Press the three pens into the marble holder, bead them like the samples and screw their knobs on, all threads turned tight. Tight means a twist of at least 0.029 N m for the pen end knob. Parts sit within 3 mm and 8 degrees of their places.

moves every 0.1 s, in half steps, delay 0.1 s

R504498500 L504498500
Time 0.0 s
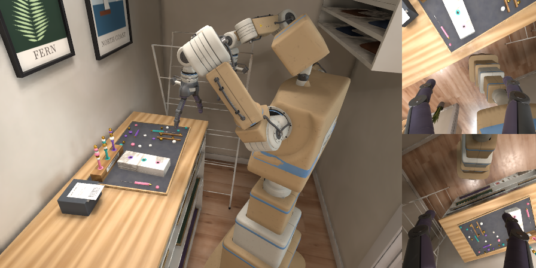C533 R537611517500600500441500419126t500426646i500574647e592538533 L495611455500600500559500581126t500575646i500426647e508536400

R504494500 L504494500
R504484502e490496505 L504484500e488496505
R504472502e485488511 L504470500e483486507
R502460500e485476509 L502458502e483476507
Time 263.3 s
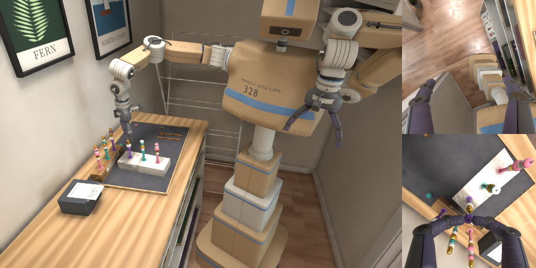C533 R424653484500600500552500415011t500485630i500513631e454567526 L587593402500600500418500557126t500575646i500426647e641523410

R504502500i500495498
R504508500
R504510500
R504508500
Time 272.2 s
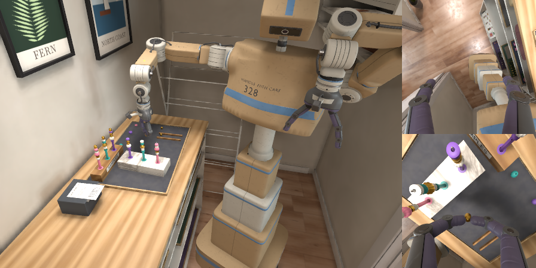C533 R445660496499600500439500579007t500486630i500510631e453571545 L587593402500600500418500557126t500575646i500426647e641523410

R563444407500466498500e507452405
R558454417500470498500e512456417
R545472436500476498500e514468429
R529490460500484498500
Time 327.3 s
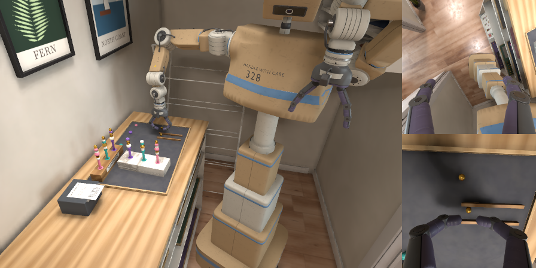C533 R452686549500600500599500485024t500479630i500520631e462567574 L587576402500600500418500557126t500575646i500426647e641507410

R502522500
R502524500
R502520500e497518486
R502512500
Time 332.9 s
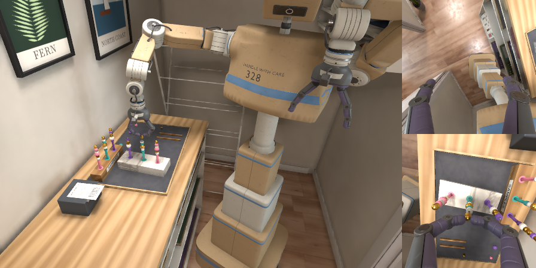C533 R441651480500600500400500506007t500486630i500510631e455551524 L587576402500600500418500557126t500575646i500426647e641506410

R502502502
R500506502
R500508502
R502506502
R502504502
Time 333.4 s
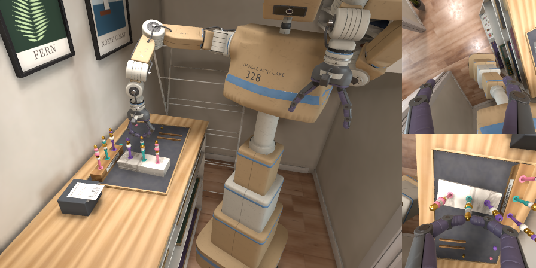C533 R441653480501600500400501506007t500486630i500510631e455552523 L587576402500600500418500557126t500575646i500426647e641506410

R502502502
R504500502
R504500502
hold
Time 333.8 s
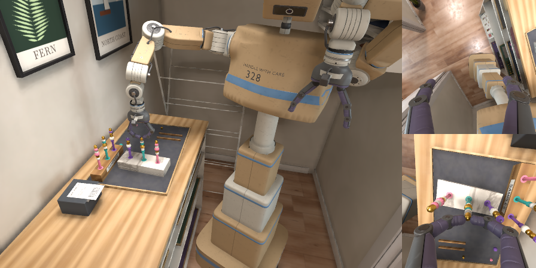C533 R441654480500600500400500506007t500486630i500510631e455553523 L587576402500600500418500557126t500575646i500426647e642506410

hold
Rt500507496i500490494
R504498502500506500500t500512492i500483488
R504498502500544500500t500515489i500477483
R504498502500584500500
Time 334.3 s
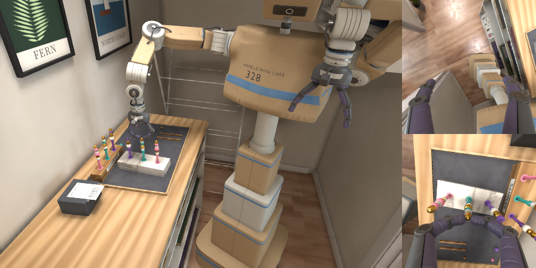C533 R441654480501600500402501519007t500487630i500510631e455553524 L587576401500600500418500557126t500575646i500426647e641506410

R504498500500604502500t500516490i500476483
R504498500500606502500
R502498502500604500500t500516489
R502498502500606500500
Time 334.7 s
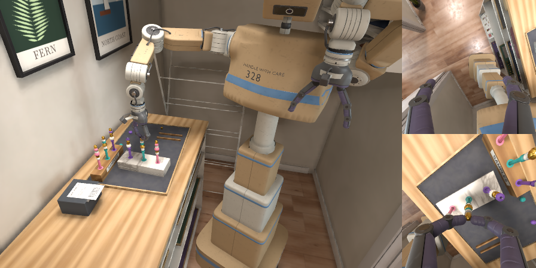C533 R441654480500600500445500584006t500487630i500510631e454557526 L587576402500600500418500557126t500575646i500426647e641506410

R502498500500606500500
R502498500500606500500
R502498500500604500500
R502498500500604500500
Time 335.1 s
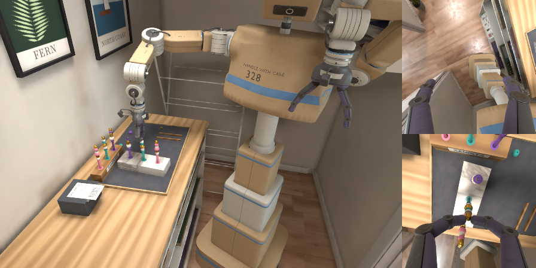C533 R441654480500600500512500599006t500487630i500510631e454560527 L587576402500600500418500557126t500575646i500426647e641506410

R502498500500606500500
R502498500500606500500e500506494
R502498502500604500500
R502498502500606500500
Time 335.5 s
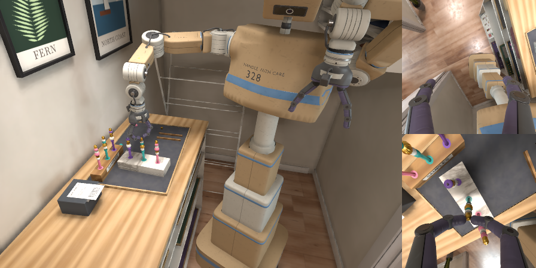C533 R441654480500600500585500552006t500487630i500510631e454562527 L587576401500600500418500557126t500575646i500426647e641506410

R500498502500606500500
R500498502502608500500e501498488
R502498502502608500500
R502498502500608500500e502496496
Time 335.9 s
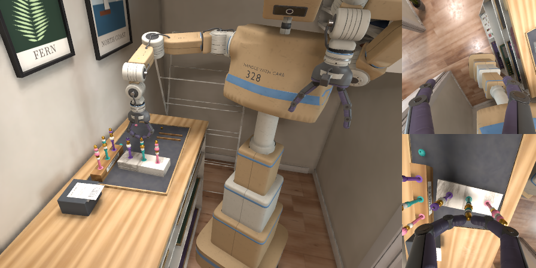C533 R441654480500600500597500475006t500487630i500510631e454563527 L587576401500600500418500557126t500575646i500426647e641507410

R500498502500606500500
R500498504500604500500e500500494
R502498504500604500500e500496494
R502498504500606500500
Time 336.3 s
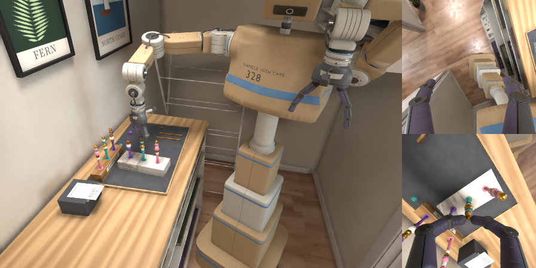C533 R441654480500600500549500413006t500487630i500510631e454563527 L587576401500600500418500557126t500575646i500426647e641507410

R502498502500608500500e499502492
R502498504500608500500
R502498504500604500500e500504494
R502498504500606500500e499500492
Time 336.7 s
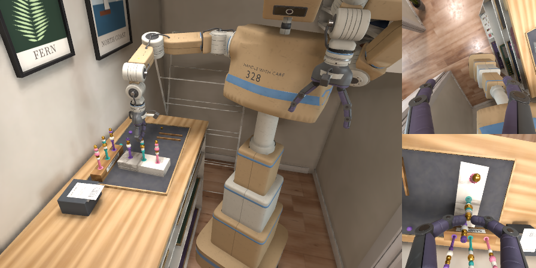C533 R441654480500600500471500404006t500487630i500510632e454563528 L587576401500600500418500557126t500575646i500426647e641506410

R502498502500606500500
R504498502500606500500
R504498502500608500500e502510496
R502498502500598500500
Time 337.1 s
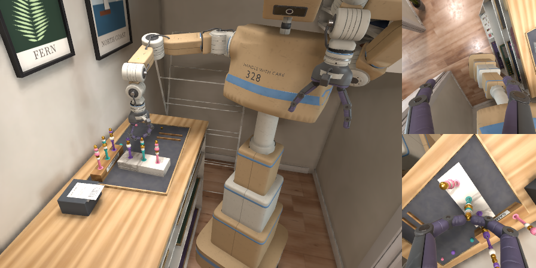C533 R441654480500600500411500455006t500487630i500510632e454565528 L587576402500600500418500557126t500575646i500426647e641507410

R504498502500560500500
R504498502500522500500
hold
hold
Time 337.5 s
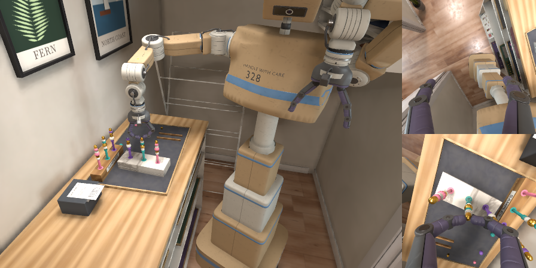C533 R441654480500600500402500481006t500487630i500510632e454566528 L587576402500600500418500557126t500575646i500426647e641507411

Rt500512492i500481487
Rt500504497i500493496
Rt500499500i500501500
Rt500497500i500503500
Rt500494500i500506500
Ri500508500
Rt500497500i500505500
hold
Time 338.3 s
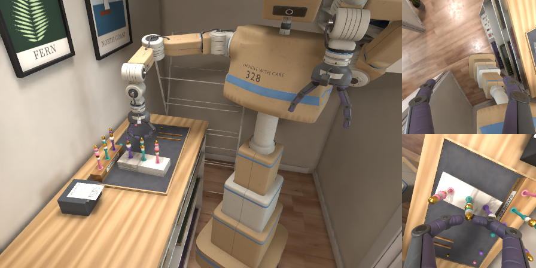C533 R441655480500600500402500481018t500481630i500516631e454566528 L587576402500600500418500557126t500575646i500426647e641507411

Rt500501500
Ri500500499
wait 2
R504496502500492500500
R504496502500456500500
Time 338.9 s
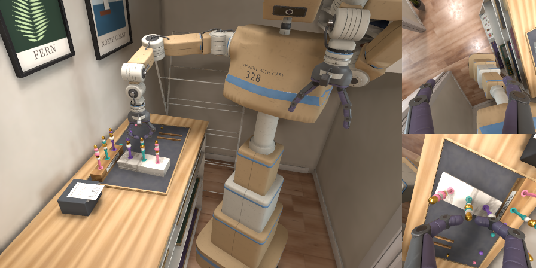C533 R441655480500600500402500479019t500482630i500517630e454566528 L587576402500600500418500557126t500575646i500426647e641507411

R504496502500418500500
R504496500500402500500e501486488
R504496500500398500500
R502496502500398500500
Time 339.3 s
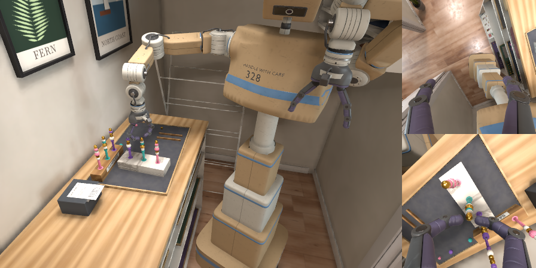C533 R441654480500600500438500421019t500482630i500517630e454563527 L587576402500600500418500557126t500575646i500426647e641506410

R502498502500396500500
R504496500498396500500
R504496502498398500500e499484492
R502496502500396500500
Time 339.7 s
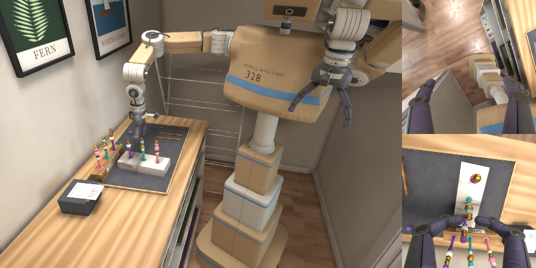C533 R441654480500600500511499401019t500482630i500517630e454561527 L587576402500600500418500557126t500575646i500426647e642506410

R502498500500396500500
R504498502500398500500
R504496502500398502500
R504496502500396502500e503482488
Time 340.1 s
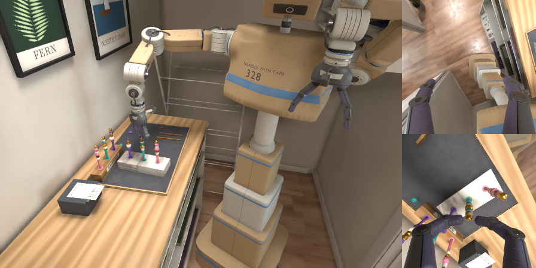C533 R441655480500600500578500437019t500482630i500517630e454558526 L587576401500600500418500557126t500575646i500426647e642506410

R502496502500396500500
R502496502500396500500e500496496
R502496502500398500500
R504496502500398500500e500502496
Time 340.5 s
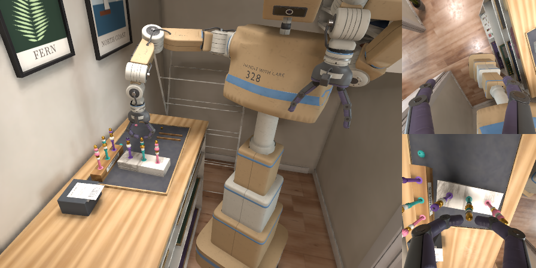C533 R441655480500600500599500512019t500482630i500517630e454556525 L587576402500600500418500557126t500575646i500426647e641507411

R504496500500398500500
R502498502500398500500e500504496
R502496502498398500500
R504496502498400500500e500500498
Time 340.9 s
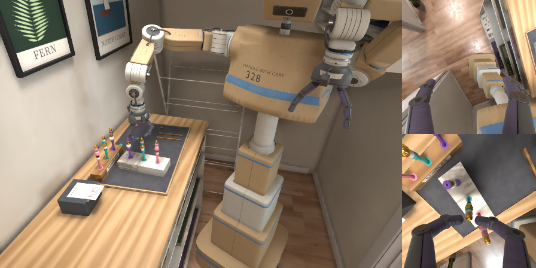C533 R441655480501600500562500578019t500482630i500517630e454556525 L587576401500600500418500557126t500575646i500426647e641507411

R504496502500398502500
R502498502500396502500e501502492
R502496500500398500500
R502496502500398500500e502504494
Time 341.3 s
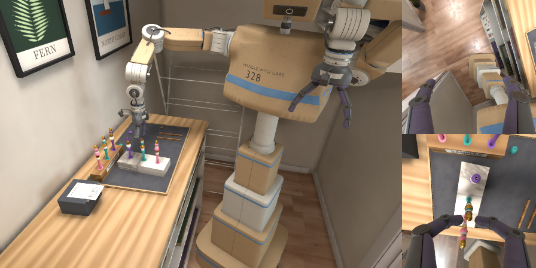C533 R441655480500600500500500600019t500482630i500517630e454556525 L587576401500600500418500557126t500575646i500426647e641506410

R504496502498396500500
R504498502500398500500e500504496
R502496500500398500500
R502496502500396500500
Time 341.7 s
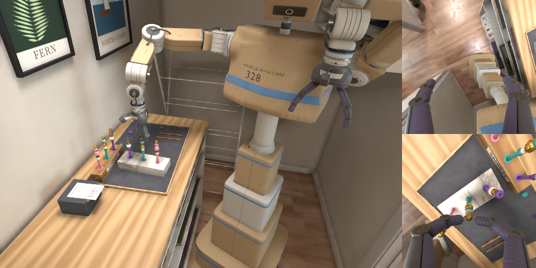C533 R441655480501600500422500563019t500482630i500517630e454556525 L587576402500600500418500557126t500575646i500426647e641507410

R502496502498404500500
R504496500498440500500
hold
hold
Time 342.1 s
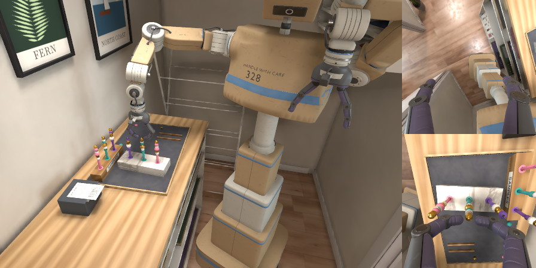C533 R441654480500600500402501522019t500482630i500517630e455554524 L587576402500600500418500557126t500575646i500426647e641507410

hold
Rt500505500i500495500
hold
Ri500495500
Rt500503500i500495500
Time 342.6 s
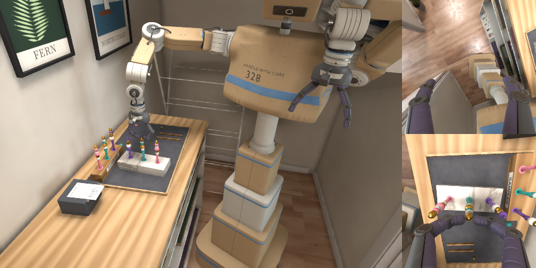C533 R441654480501600500402501522010t500487630i500513630e455554524 L587576402500600500418500557126t500575646i500426647e641507410

Rt500503500i500495500
Rt500504500i500495500
Rt500502498i500495497
Rt500507494i500487491
Rt500513489i500479484
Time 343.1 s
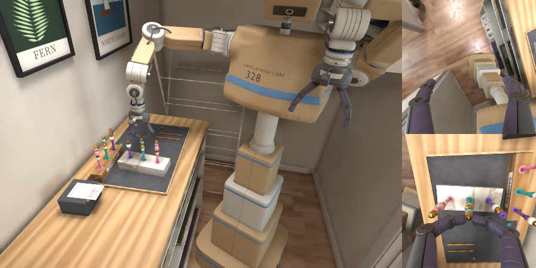C533 R441654480500600500403501522007t500488631i500511631e455554524 L587576402500600500418500557126t500575646i500426647e641507410

Rt500514489i500478483
Rt500516489i500477483
hold
R504498502i500476483
hold
R502500502500522500500
R502500502502564500500
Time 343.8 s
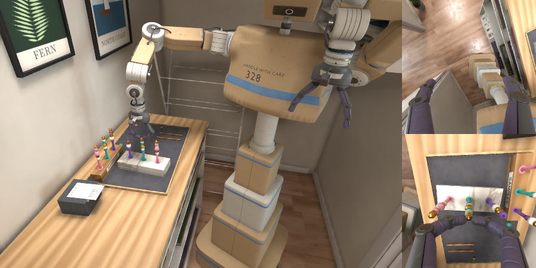C533 R441654480501600499404501529007t500488630i500511631e454554525 L587576402500600500418500557126t500575646i500426647e641507410

R504500502502592500500
R502500502500604502500
R502500502500604502500
R504500502500604500500
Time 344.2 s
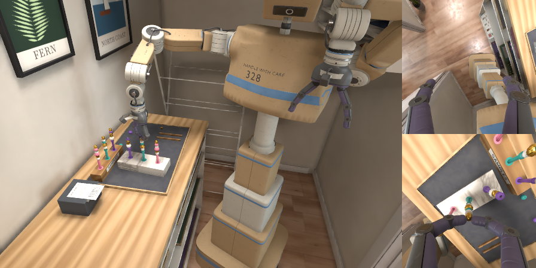C533 R441654480500600500449500586007t500488630i500511631e454558526 L587576402500600500418500557126t500575646i500426647e641507410

R504500502500604500500
R502500502500604500500
R502500502500604500500
R504500502500606500500
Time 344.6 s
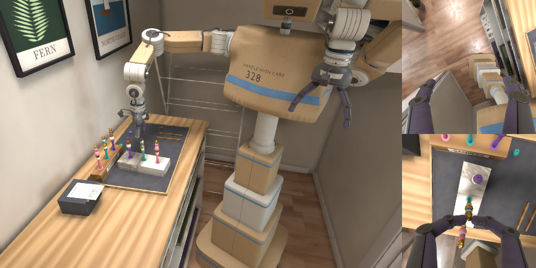C533 R441654480500600499524501597007t500488630i500511631e454561527 L587576402500600500418500557126t500575646i500426647e641507410

R502498502502604500500
R502498502500606500500
R504500502500602500500e502502496
R502500502500602500500
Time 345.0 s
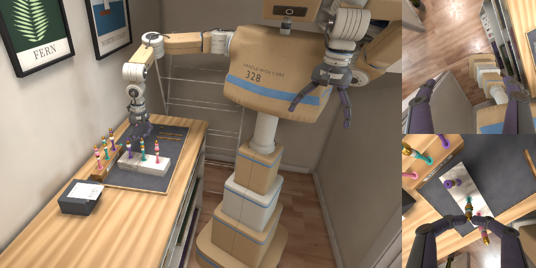C533 R441654480500600500586500551007t500488630i500511631e454563528 L587576402500600500418500557126t500575646i500426647e641506410

R502498502500604500500
R502498502500606500500e499502492
R502500502500602500500
R502498502500602500500e502498494
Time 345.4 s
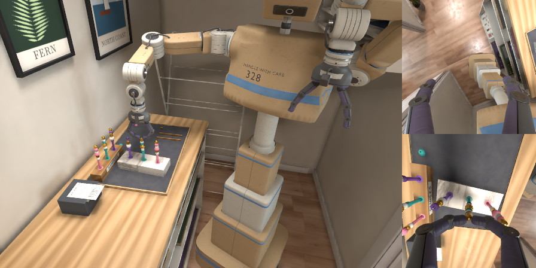C533 R441654480500600500597500477007t500488630i500511631e454564528 L587576402500600500418500557126t500575646i500426647e641507410

R502498502500606498500e501492492
R502498502500606498500
R502498502500604500500e502502496
R502498502500604500500
